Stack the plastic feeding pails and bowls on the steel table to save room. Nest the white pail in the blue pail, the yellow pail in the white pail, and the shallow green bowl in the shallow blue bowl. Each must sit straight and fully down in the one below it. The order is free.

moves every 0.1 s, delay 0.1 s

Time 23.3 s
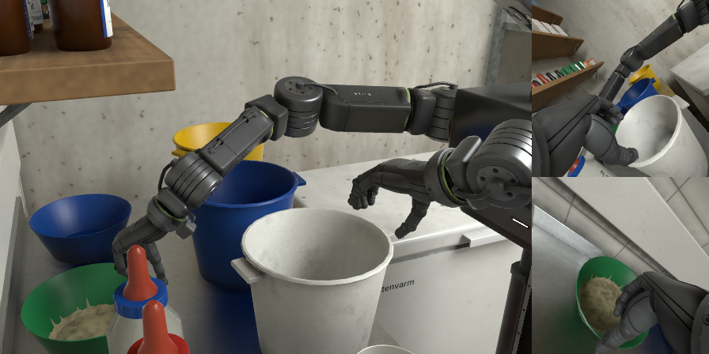C523 R448625429495600500400495493024t513493604i516529590m504530587r491533589l480541588e519568491 L542582400477591533554540426048t513491604i518430605m503431605r490430602l477428592e623557325

L505530514501514505500
L504530511
L503528508500504501500
L502520504
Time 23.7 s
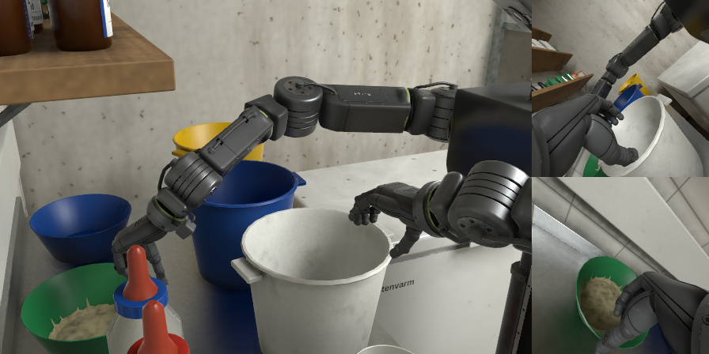C523 R448625429495600500400495493024t513493604i516529590m504530587r491533589l480541588e519568492 L543591404477590538540544420048t513491604i518430605m503431605r490430602l477428592e620563324

hold
hold
hold
hold
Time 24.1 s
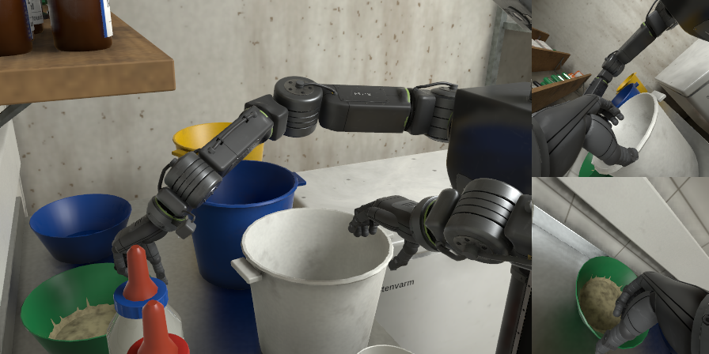C523 R448625429495600500400495493024t513493604i516529590m504530587r491533589l480541588e519568492 L543595404478590538539544419048t513491604i518430605m503431605r490430602l477428592e619566324

hold
hold
R501499502 L501499502
R501500503
hold
L501499502
R501499501
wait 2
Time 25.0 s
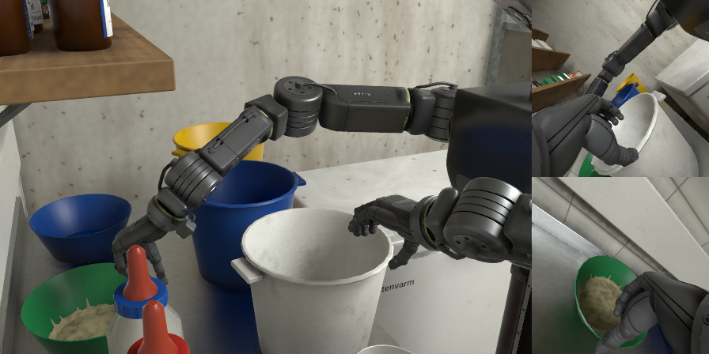C523 R448625430495600500400495493024t513493604i516529590m504530587r491533589l480541588e519568492 L543595405478590538539544419048t513491604i518430605m503431605r490430602l477428592e619565324

R501506501
R501514502
R501522502
R501526502
R503525501
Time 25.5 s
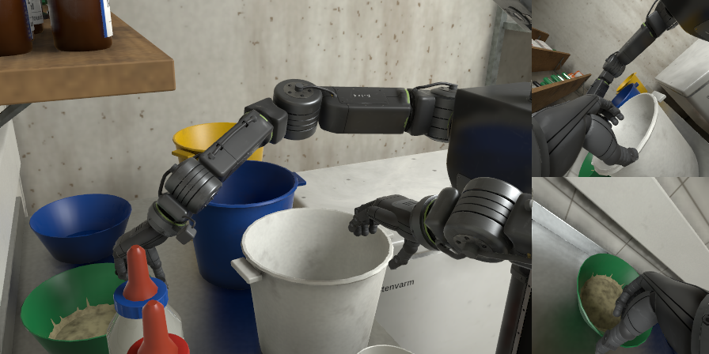C523 R448628430495600500400495493024t513493604i516529590m504530587r491533589l480541588e519570492 L543595405478590538539544419048t513491604i518430605m503431605r490430602l477428592e619565324

R506521501
R510515501
R511509502
R509504501
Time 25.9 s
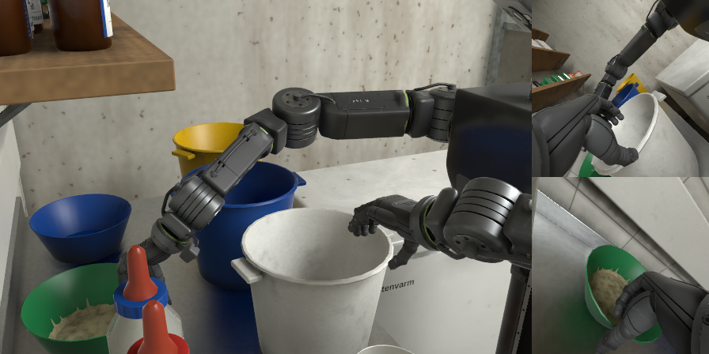C523 R449636430495600500400495493024t513493604i516529590m504530587r491533589l480541588e519573492 L543595405478590538539544419048t513491604i518430605m503431605r490430602l477428592e619565324

hold
hold
R502500501i501501500
hold
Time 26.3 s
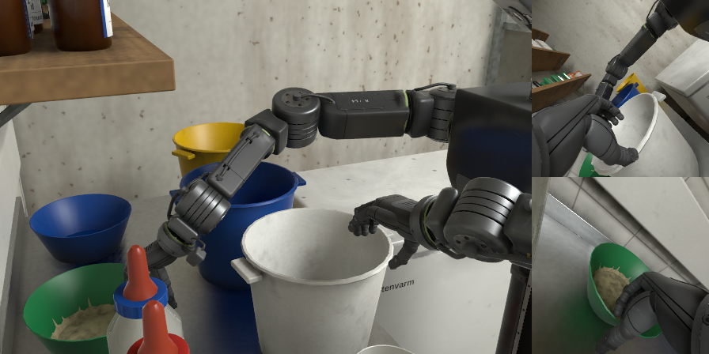C523 R451637430495600500400495493024t513493604i516529590m504530587r491533589l480541588e518574493 L543595405478590538539544419048t513491604i518430605m503431605r490430602l477428592e619565324

hold
Rt500502500m501501499
Rt500513501i499499500m501500500
Rt499525501
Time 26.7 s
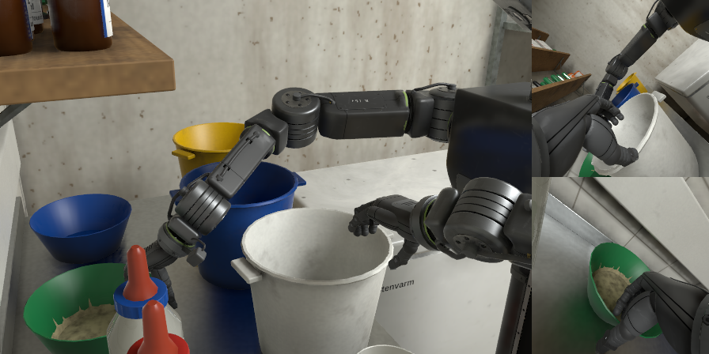C523 R451637430495600500400495493024t513494604i517530590m505531586r491533589l480541588e518574493 L543595405478590538539544419048t513491604i518430605m503431605r490430602l477428592e619565324

Rt499531500
Rt501531496m499500500
Rt503527495
Rt504530489m499500499
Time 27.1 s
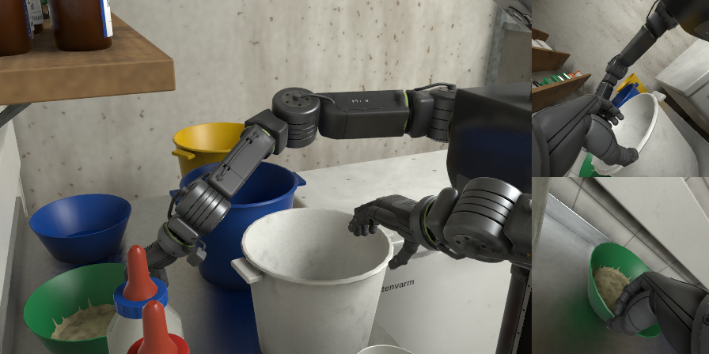C523 R451637430495600500400495493000t512521605i516531591m505532587r491533589l480541588e518574493 L543595405478590538539544419048t513491604i518430605m503431605r490430602l477428592e619565324

Rt504531487m500498498
Rt503532486i500495497m500496497r500498499
Rt503531485i500492495m501494496r501497499
Rt502531484m502493495r501496499
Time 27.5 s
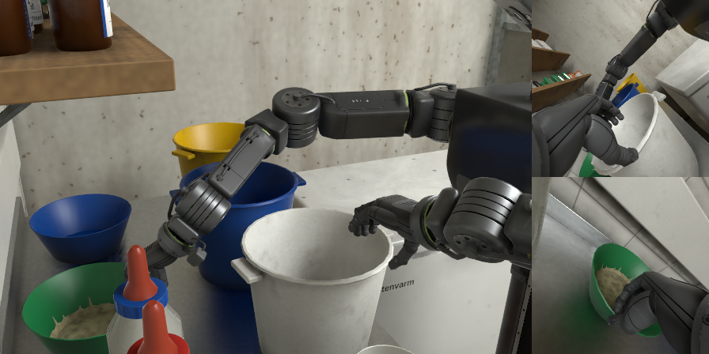C523 R451637430495600500400495493000t512525605i517533592m504533588r491534590l480541588e518574493 L543595405478590538539544419048t513491604i518430605m503431605r490430602l477428592e619565324

Rr501495498
hold
hold
R502491502e500494499
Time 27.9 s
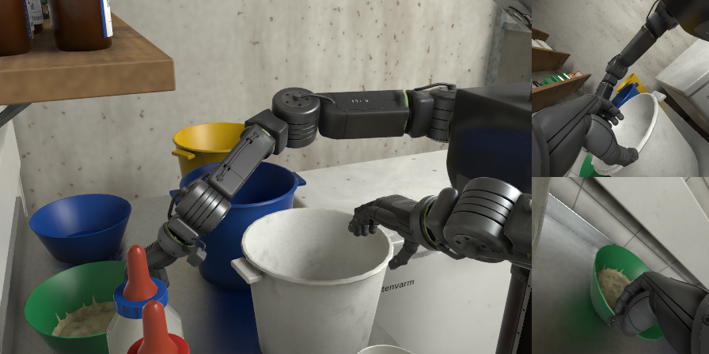C523 R451637430495600500400495493000t512523604i517532592m505532587r492532590l480540588e518574493 L543595405478590538539544419048t513491604i518430605m503431605r490430602l477428592e619565324

R503481502e500488501
R505467504500500501500e501479508
R508455508500500502500
R504444515500500503500t504532485i499495497m499498499r499503500
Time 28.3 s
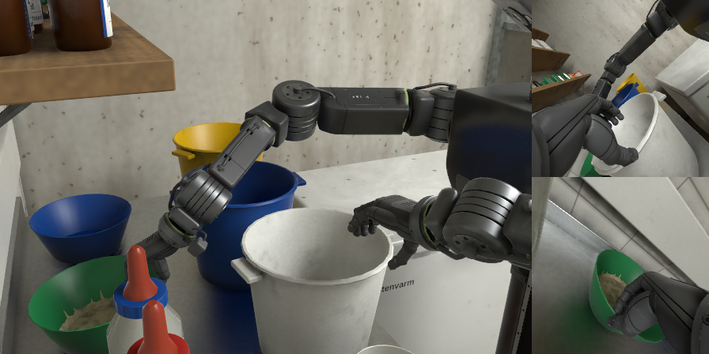C523 R452633430495600500400495493000t512523604i517532592m505532587r492530589l480540588e518570494 L543595405478590538539544419048t513491604i518430605m503431605r490430602l477428592e619566324

R499438523500500503500t503533485i498493494m499497498r499506500
R491441535500500503500i498491492m499496497
R485448547500500503500t502532484i498491491m499493494e507478536
R481461558500500504500r500499501e507485540
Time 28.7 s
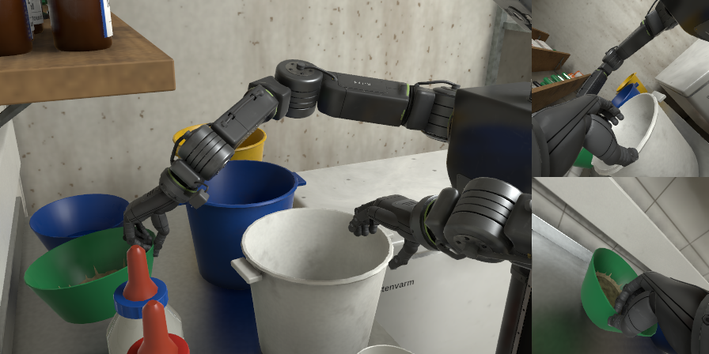C523 R452615436492600500401492493000t512523604i517533593m504534589r491535589l480540588e519561502 L543595405478590538539544419048t513491604i518430605m503431605r490430602l477428592e619565324

R478473564500500504500t502533485i499491491m500492494r500497500e508493542
R477485568500500504500e509501543
R476493570500500504500e509505540
R475499570500500504500e510507537
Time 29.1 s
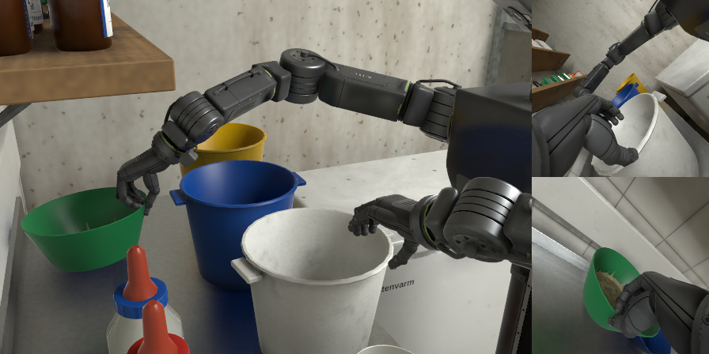C523 R444605458488599500401488493000t512523604i517532592m504533588r491533589l480540588e522558516 L543595405478590538539544419048t513491604i518430605m503431605r490430602l477428592e619565324

R475501571500500504500e509509533
R475503571501500504500e510511530
R476503570501500504500e510510526
R477503568501500504500
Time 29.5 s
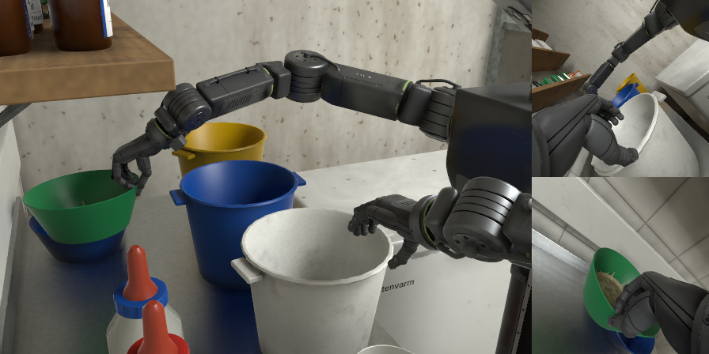C523 R436605478485599500401485492000t512523604i517532592m504533588r491533589l480540588e526560527 L543595405478590538539544419048t513491604i518430605m503431605r490430602l477428592e619565324

R478503564500500504500
R480502557500500504500
R483501549500500504500
R487501540
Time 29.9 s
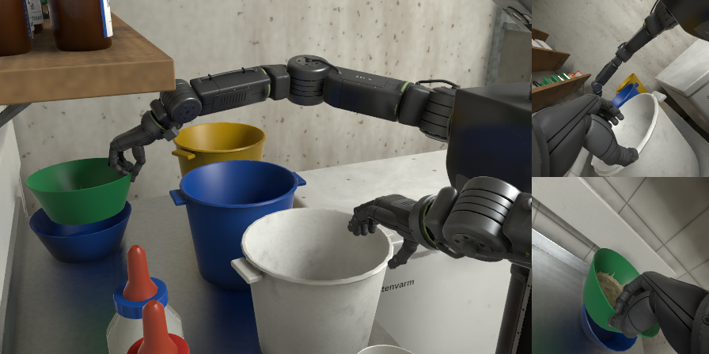C523 R428607501481598500402481492000t512523604i517532592m504533588r491533589l480540588e528564534 L543595405478590538539544419048t513491604i518430605m503431605r490430602l477428592e619565324

R490500530
R495499519
hold
hold
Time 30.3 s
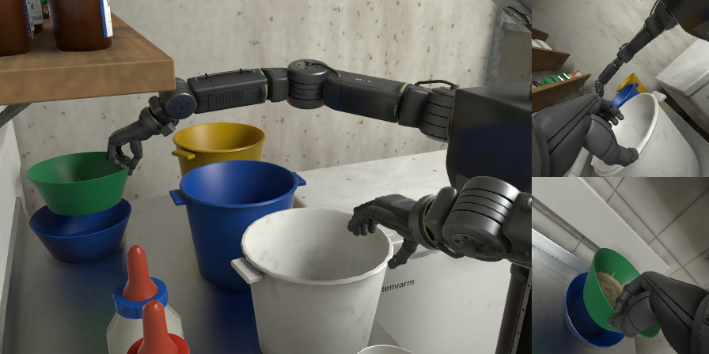C523 R425607510480598500402480492000t512523604i517532592m504533588r491533589l480540588e528566535 L543595405478590538539544419048t513491604i518430605m503431605r490430602l477428592e619565324

R501498501500500502500
hold
hold
hold
